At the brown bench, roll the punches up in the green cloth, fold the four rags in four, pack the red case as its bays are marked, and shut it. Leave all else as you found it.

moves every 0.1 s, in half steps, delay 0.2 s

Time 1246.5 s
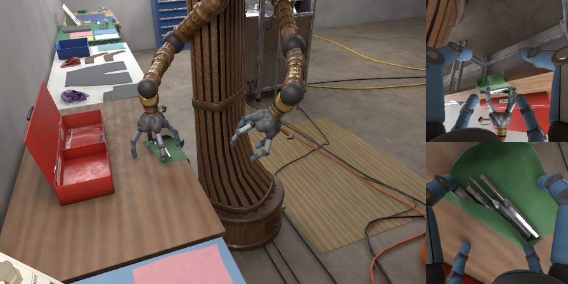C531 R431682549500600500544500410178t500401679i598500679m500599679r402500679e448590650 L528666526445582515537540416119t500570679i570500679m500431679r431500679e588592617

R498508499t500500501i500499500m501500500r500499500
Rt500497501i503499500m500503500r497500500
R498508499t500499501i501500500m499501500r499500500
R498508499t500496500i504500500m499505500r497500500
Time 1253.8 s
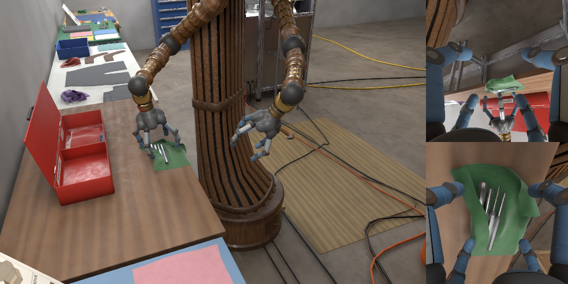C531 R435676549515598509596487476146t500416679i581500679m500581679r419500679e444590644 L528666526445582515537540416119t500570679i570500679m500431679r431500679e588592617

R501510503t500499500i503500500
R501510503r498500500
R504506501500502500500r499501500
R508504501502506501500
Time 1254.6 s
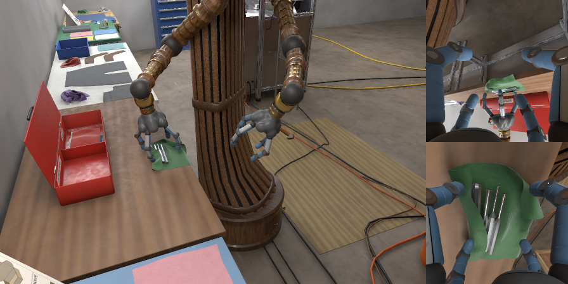C531 R435679549515599508595488473149t500415679i584500679m500584679r415500679e446592644 L528666526445582515537540416119t500570679i570500679m500431679r431500679e588592617

hold
hold
R504500501500502500500
R506500500500506500500
R508500501501506498500
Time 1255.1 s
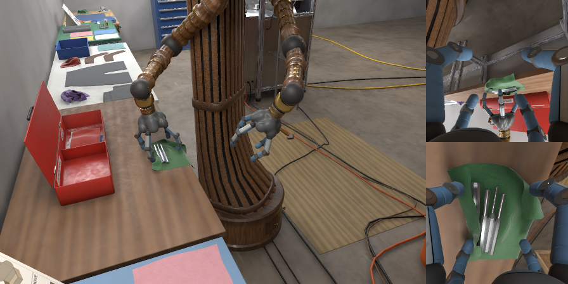C531 R436679549515599508595488473149t500415679i584500679m500584679r414500679e446592644 L528666526445582515537540416119t500570679i570500679m500431679r431500679e588592617

R510500502503506499500
R510500502502506501500
R508500501500506500500r502502501
R507498503501504498500
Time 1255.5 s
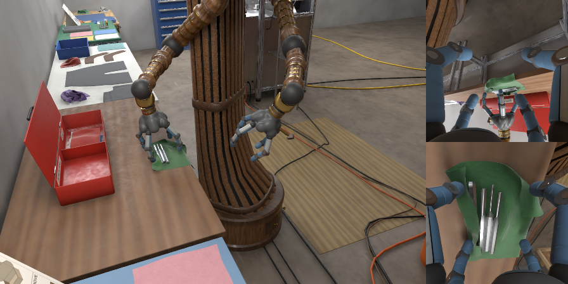C531 R437679548515599508594488468149t500415679i584500679m500584679r414499679e447593644 L528666526445582515537540416119t500570679i570500679m500431679r431500679e588592617

R507496503t500501500
R507494503
R507494505500502500500r503502500
R507492505
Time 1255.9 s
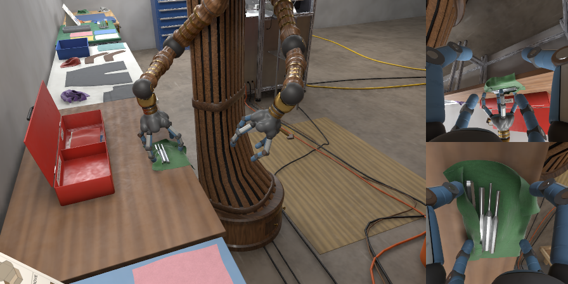C531 R438679548516599507593488465150t500415679i584500679m500584679r414500679e448594645 L528666526445582515537540416119t500570679i570500679m500431679r431500679e588592617

R507492505t500501500
R507494505
R506496502501502498500
R506496502
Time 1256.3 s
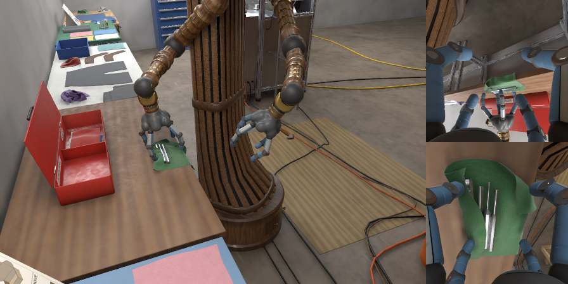C531 R440677549516599507593488464149t500415679i584500679m500584679r416501679e449594646 L528666526445582515537540416119t500570679i570500679m500431679r431500679e588592617

R507496503500502500500
R507496505r501500500
R507496505r500499500
R507496505500502500500r499499500
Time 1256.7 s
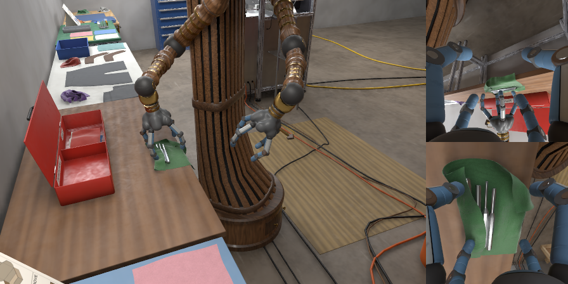C531 R441676549516599507592488463149t500415679i584500679m500584679r416501679e449594646 L528666526445582515537540416119t500570679i570500679m500431679r431500679e588592617

R507498503
R507498503
R507500503
R507500505501502498500
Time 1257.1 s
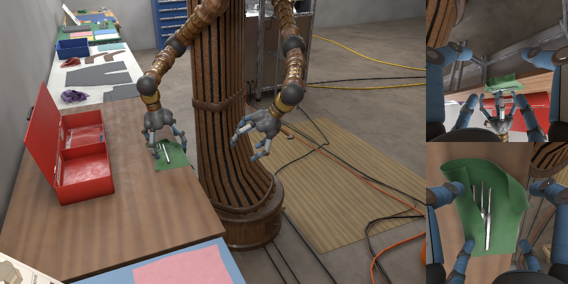C531 R442676549516599507592488462149t500415679i584500679m500584679r416500679e450594647 L528666526445582515537540416119t500570679i570500679m500431679r431500679e588592617

R509500505
hold
hold
hold
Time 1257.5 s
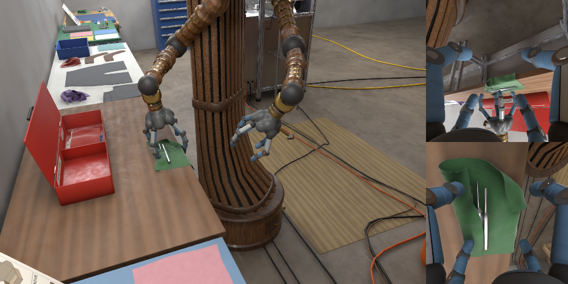C531 R444676550516599507591488461149t500415679i584500679m500584679r415500679e450594647 L528666526445582515537540416119t500570679i570500679m500431679r431500679e588592617

hold
R504502501
R506504502
R507504505r502501500
R507504505501502498500t500501501e492492499
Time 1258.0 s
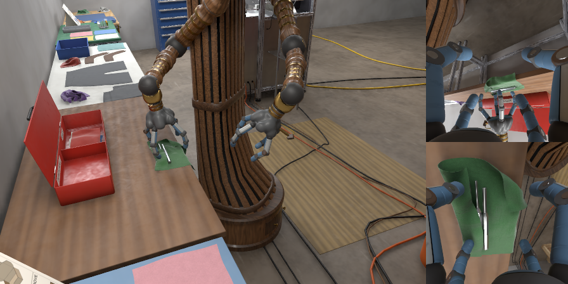C531 R444676550516599507591488461150t500415679i584500679m500584679r414499679e451594647 L528666526445582515537540416119t500570679i570500679m500431679r431500679e588592617

R509504504e490490498
R509504504499502497500
R509504504
R509504504t500503500
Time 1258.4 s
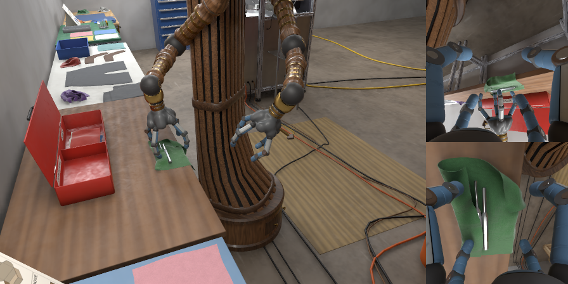C531 R445676550515599507591489460151t500414679i584500679m500584679r415499679e450593648 L528666526445582515537540416119t500570679i570500679m500431679r431500679e588592616

R509504504500502496500e494498498
R509504504t500504500r503502500e488490498
R509504505500502496500e491492496
R509504505
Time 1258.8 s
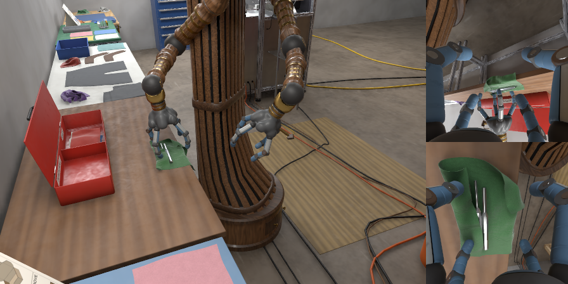C531 R447676550515599506591489459150t500414679i584500679m500584679r415499679e450592649 L528666526445582515537540416119t500570679i570500679m500431679r431500679e588592616

R509502504
R509502504500502496500
hold
hold
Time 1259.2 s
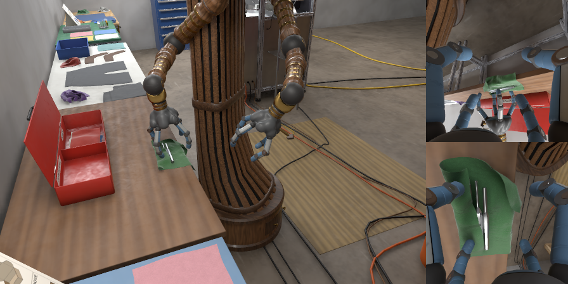C531 R448676551515599506590489458149t500415679i584500679m500584679r416500679e449591649 L528666526445582515537540416119t500570679i570500679m500431679r431500679e588592616

hold
Rr501501501
hold
R500504500
R496504499
